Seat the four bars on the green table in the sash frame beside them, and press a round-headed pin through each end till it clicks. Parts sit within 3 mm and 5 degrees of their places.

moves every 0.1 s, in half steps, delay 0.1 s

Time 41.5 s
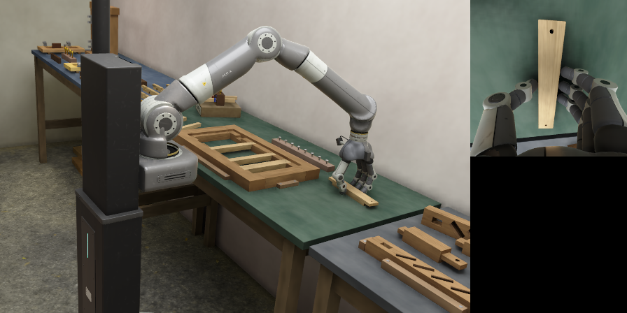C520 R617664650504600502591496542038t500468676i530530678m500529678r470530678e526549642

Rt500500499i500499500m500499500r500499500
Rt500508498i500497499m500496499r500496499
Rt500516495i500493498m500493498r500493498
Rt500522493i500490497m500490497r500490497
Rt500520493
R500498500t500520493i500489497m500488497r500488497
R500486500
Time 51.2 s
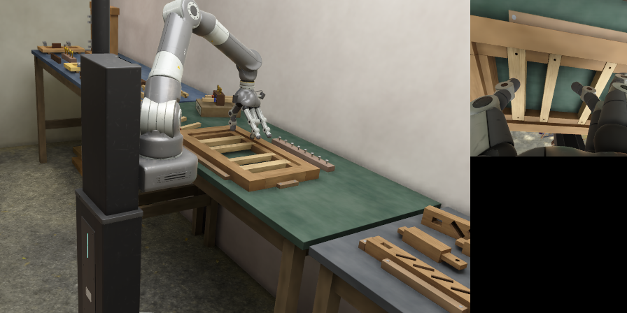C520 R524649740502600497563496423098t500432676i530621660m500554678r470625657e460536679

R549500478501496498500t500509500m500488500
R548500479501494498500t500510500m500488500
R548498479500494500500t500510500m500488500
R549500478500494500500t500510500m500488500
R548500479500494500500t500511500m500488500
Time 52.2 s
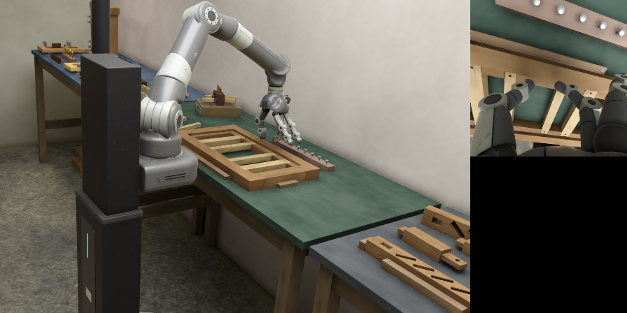C520 R552649728502600497572497430037t500462676i530621660m500522678r470625657e476539678

R548498479500494500500t500512500
R548498479500494500500t500505500m500499500
R549500478500494500500t500504498i500502498m500491497r500498501
R547500477502494501500t500504500i500504497m500499500r500499500
R549500478503494500500t500505500r500501499
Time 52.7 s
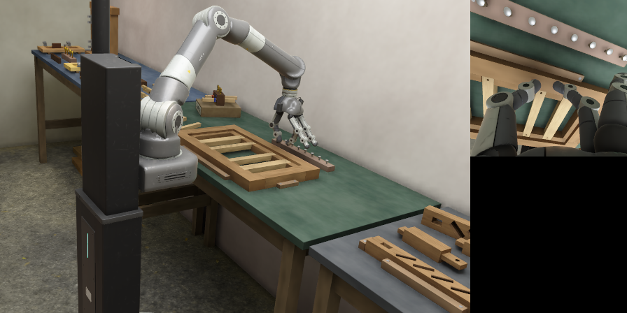C520 R565649722502600498575497434019t500473675i530620661m500516677r470623658e485541677

R549500478501494498500t500503501
R548500479500494500500t500502499i500501499m500497499r500501500
R548500479500496500500t500502500i500501499m500501500
R549500478500496500500
R549498478500494500500
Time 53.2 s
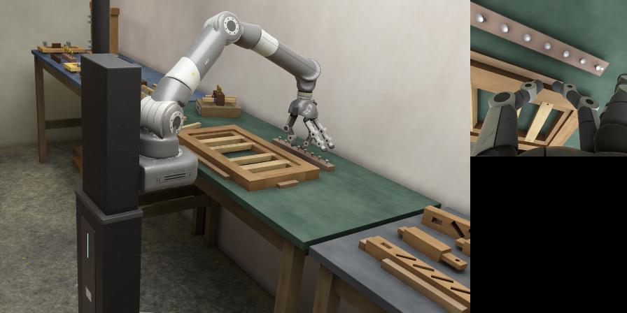C520 R579649716502600498579498439016t500478675i530624657m500517677r470624657e494545675

R548500479500494500500r500501499
R549500478501494498500
R549500478501494498500
R548500479500494500500r500502498
R548500479500494500500
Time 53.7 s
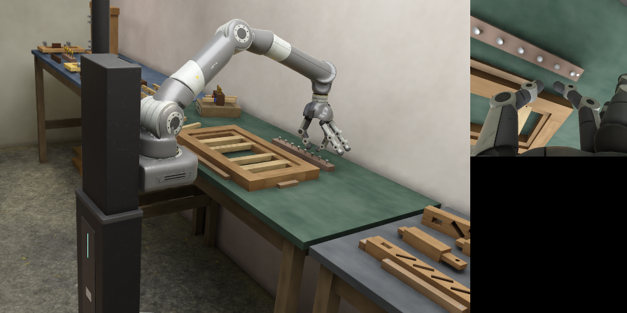C520 R592649710502600499582498443017t500478676i530625657m500519678r470623658e504550673

R549502478502494501500
R549504478
R537512483501496498500
R520522491
R508518496
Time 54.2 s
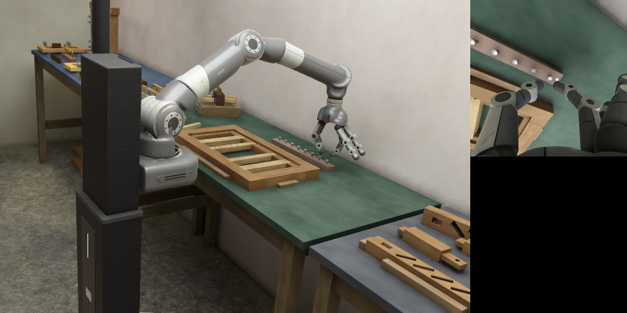C520 R604651705501600499585498448017t500478676i530625657m500519678r470623659e514557670

R504510498
R500502500
hold
hold
hold
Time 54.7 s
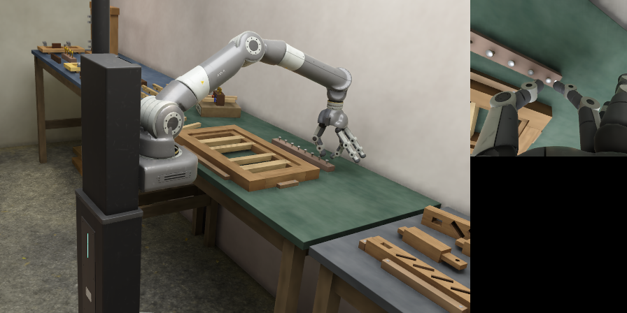C520 R605653705502600499585498448017t500478676i530625657m500519678r470623659e515558670

R501510498
R501520498499500502500
R500524500
R500520500
R497510500
hold
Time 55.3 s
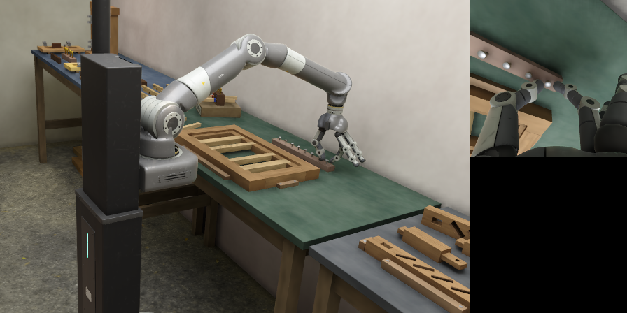C520 R605658705501600499585498448017t500478676i530625657m500519678r470623659e516560671

R500500500
Rt500504500m500496500r500502498
hold
Rt500504500m500495500
Rt500504500m500495500
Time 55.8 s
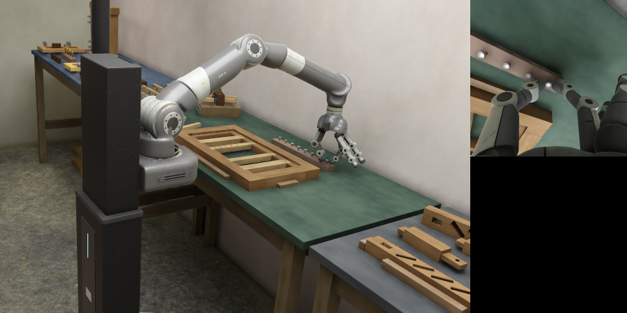C520 R605658705501600499585498448011t500481676i530625657m500516678r470622659e516560671

Rt500501500m500499500
Ri500497503m500498499r500501499
Rt500501499i500494505r500499500
Rt500503499m500496498r500499501
Rm500496499
Ri500497503r500502499
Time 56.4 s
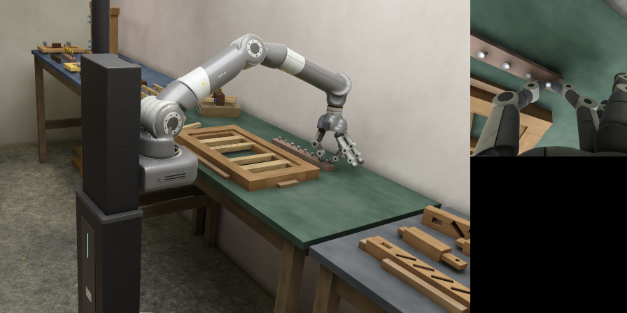C520 R605658705501600499585498448009t500482676i530620661m500515678r470618663e516560671

hold
R500498500
R500488500i500501499r500498502
R500472500r500496503
R500454500r500498502
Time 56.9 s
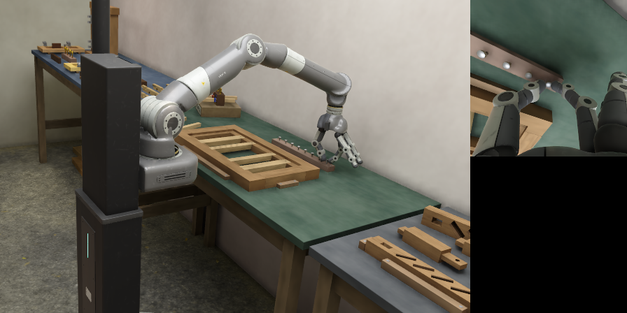C520 R605657705501600499585498448009t500482676i530617664m500515678r470619662e516560671

R493442497i500499500r500500499
R460458483500506500500i500498501r500500499e457450499
R426482471500512500500i500497502r500501499
R408494464498514499500
R406498460498514499500
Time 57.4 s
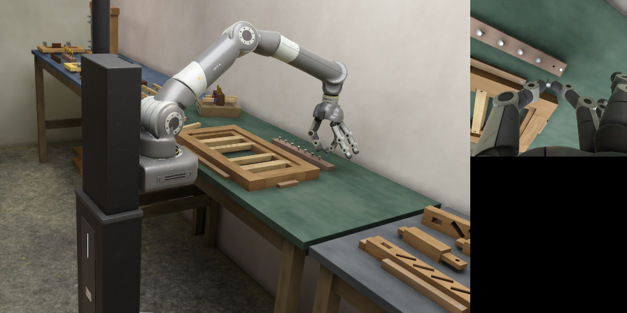C520 R596647701502600499583498444009t500483676i530616663m500515678r470614666e507548669

R405500459499514502500
R404500460499514502500
R404500460497514500500
R405500461497514500500
R405500461499514502500
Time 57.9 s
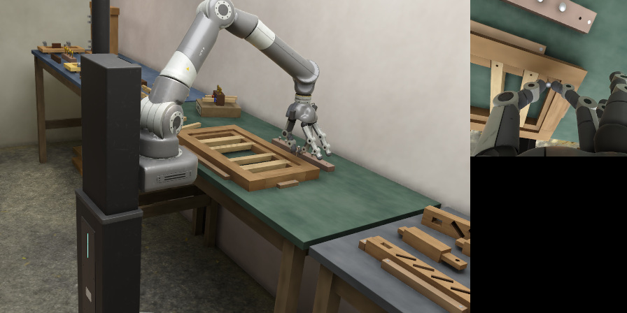C520 R570647690503600499574497433009t500483676i530615664m500515678r470616665e486530662

R406500460499514502500
R406498460497512500500
R405498461497514500500
R405500461499514502500
R406500460499514502500
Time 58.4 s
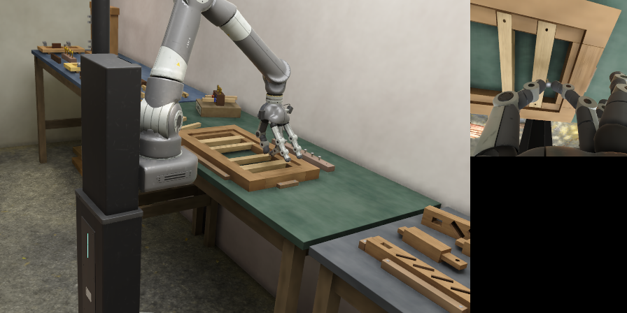C520 R543646679503600498564497423009t500483676i530615664m500515678r470616664e469518648

R412502462496514502500
R418506467496512502500
R450516480499506502500
R484524492
R500518500
